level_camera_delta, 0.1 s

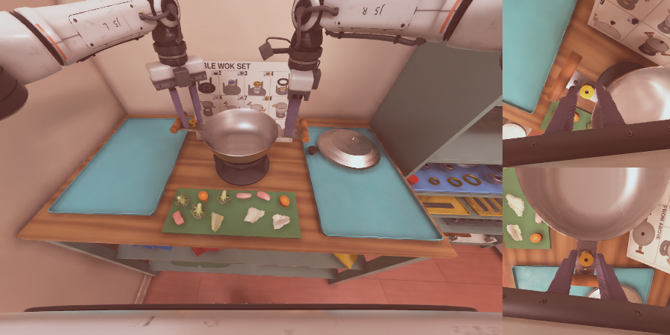R 114 308 418, 0 100 0, 17 0 99, 35. L -185 309 449, -1 100 -1, 84 2 55, 35. Base. Head 0 50. Camera 493, 0 77 64, 100 0 0

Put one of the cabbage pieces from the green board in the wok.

R500483499500498500500 L502485491 B500500500
